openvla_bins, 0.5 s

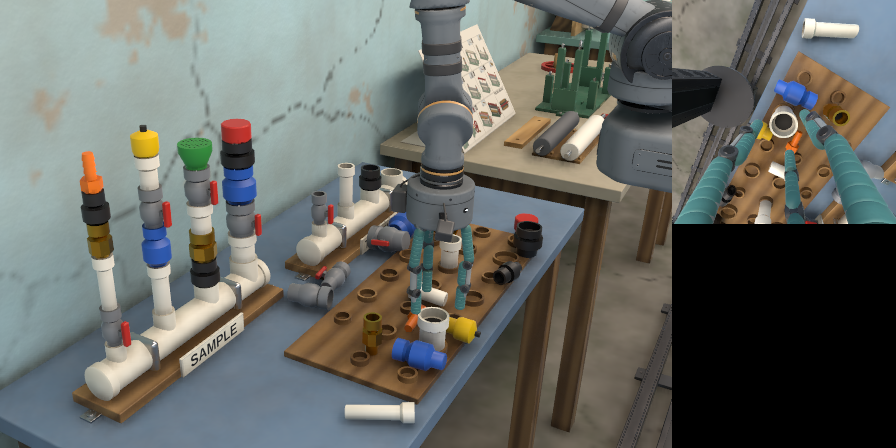R 157 116 1225, 0 90 43, -76 28 -58, 67. Base. Camera 1504, 0 -90 -43

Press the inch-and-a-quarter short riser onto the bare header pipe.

129 156 141 128 129 130 133 128 128 128
